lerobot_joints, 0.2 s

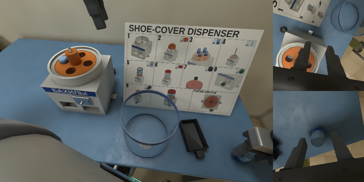R joints 97 64 -117 132 -102 73 62, 313 -234 45, 0 0 -100, 12 -99 0, 48. L joints 132 61 -97 117 -57 97 -4, 340 217 332, 8 -15 -98, -89 -46 0, 30. Torso joints 302. Base. Head 24 52. Camera 109 31 448, 56 25 -79, 41 -91 0
{"right_j1.pos": 96.7, "right_j2.pos": 64.1, "right_j3.pos": -116.8, "right_j4.pos": 131.8, "right_j5.pos": -102.0, "right_j6.pos": 72.6, "right_j7.pos": 61.9, "right_grip.pos": 44, "left_j1.pos": 132.3, "left_j2.pos": 61.4, "left_j3.pos": -96.9, "left_j4.pos": 116.8, "left_j5.pos": -57.1, "left_j6.pos": 97.4, "left_j7.pos": -3.6, "left_grip.pos": 27, "t1.pos": 301.6, "forward.pos": 0.0, "left.pos": 0.0, "turn_left.pos": 0.0, "pan.pos": 24.0, "tilt.pos": 51.9}

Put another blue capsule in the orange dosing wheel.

{"right_j1.pos": 96.7, "right_j2.pos": 64.1, "right_j3.pos": -116.8, "right_j4.pos": 131.8, "right_j5.pos": -101.9, "right_j6.pos": 72.6, "right_j7.pos": 61.9, "right_grip.pos": 8, "left_j1.pos": 132.3, "left_j2.pos": 61.4, "left_j3.pos": -96.9, "left_j4.pos": 116.8, "left_j5.pos": -57.1, "left_j6.pos": 97.4, "left_j7.pos": -3.6, "left_grip.pos": 27, "t1.pos": 301.6, "forward.pos": 0.0, "left.pos": 0.0, "turn_left.pos": 0.0, "pan.pos": 24.0, "tilt.pos": 51.9}
